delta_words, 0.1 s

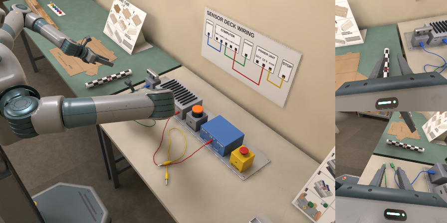R -252 995 1192, -53 56 64, 77 0 64, 45. L -344 935 1443, 61 65 45, 59 0 -81, 45. Base. Camera 1100, 0 68 74, 100 1 0

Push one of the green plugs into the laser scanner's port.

R left 45 down 20 away 18 tipnear 3 ccw 11 tipright 3 L right 0
